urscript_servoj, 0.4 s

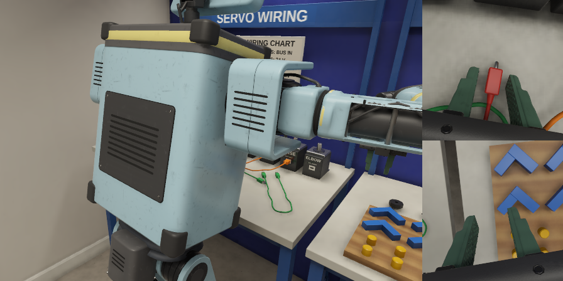R joints 99 86 -91 125 79 -72 32, 395 -405 222, 30 5 -95, 14 -99 -1, 36. L joints 88 58 -113 83 63 -28 39, 550 416 18, 50 -6 -87, -12 -99 0, 34. Torso joints 498. Base. Camera -494 -508 566, 73 60 -34, 64 -77 2
servoj([1.7365, 1.5077, -1.5865, 2.1777, 1.3705, -1.2479, 0.5651]) # right
rq_move(171) # right
servoj([1.5342, 1.0091, -1.9658, 1.4487, 1.0974, -0.4928, 0.6794]) # left
rq_move(177) # left
set_torso([0.498])
set_base([0.000, 0.000, 0.0000])

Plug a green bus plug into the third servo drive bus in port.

servoj([1.5271, 1.0058, -1.9655, 1.4424, 1.0949, -0.4845, 0.6776]) # left
